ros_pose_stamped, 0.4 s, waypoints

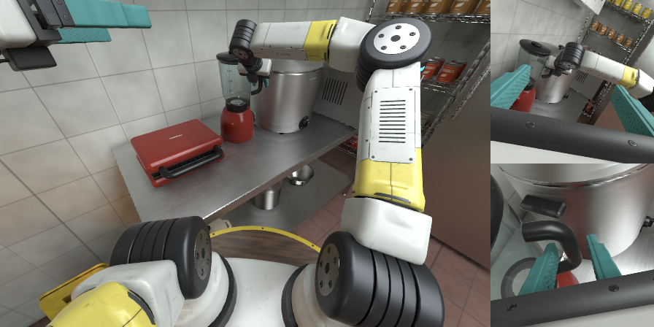R 770 51 271, 75 -15 -64, -21 -98 -2, 40. L 281 247 490, 90 -43 -7, -41 -89 19, 110. Camera -52 11 513, 77 10 -63, 12 -99 0
right_pose: {position: {x: 0.7700, y: 0.0512, z: 0.2710}, orientation: {x: 0.900, y: -0.100, z: 0.422, w: 0.037}}
right_gripper: {position: 0.0396}
left_pose: {position: {x: 0.2809, y: 0.2471, z: 0.4900}, orientation: {x: 0.726, y: -0.093, z: 0.646, w: 0.216}}
left_gripper: {position: 0.1100}

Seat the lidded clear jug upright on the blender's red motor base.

right_pose: {position: {x: 0.7279, y: 0.0567, z: 0.2857}, orientation: {x: 0.901, y: -0.101, z: 0.421, w: 0.037}}
right_gripper: {position: 0.0476}
left_pose: {position: {x: 0.2805, y: 0.2471, z: 0.4900}, orientation: {x: 0.725, y: -0.093, z: 0.647, w: 0.216}}
